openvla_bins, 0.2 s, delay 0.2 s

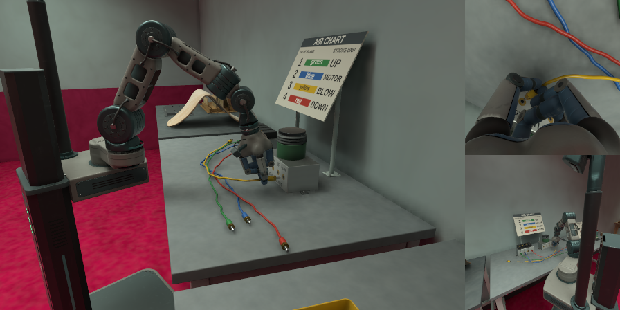R 96 74 985, 26 91 34, -17 -30 94, 0, tips 0 -15 156, -16 0 128, 0 0 147, 23 0 96. Base. Camera 420, -1 -95 -31

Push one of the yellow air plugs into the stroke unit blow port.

128 128 128 128 128 128 0 128 128 128 128 128 128 128 128 128 128 128 128 128 128 128
